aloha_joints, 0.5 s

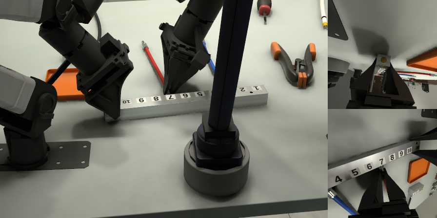R joints 55 19 111 30 73 50, 215 61 22, -5 45 -89, -12 89 45, 10. L joints 33 -45 160 38 62 -42, 165 166 17, 8 -62 -78, 99 13 0, 30. Camera -638 103 578, 82 -3 -58, -4 -100 -1
[0.582, -0.790, 2.790, 0.661, 1.081, -0.735, 0.40, 0.953, 0.327, 1.941, 0.517, 1.266, 0.873, 0.14]

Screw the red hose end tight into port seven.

[0.582, -0.791, 2.790, 0.662, 1.081, -0.736, 0.26, 1.133, 0.818, 1.086, 1.415, 1.694, 1.005, 0.00]
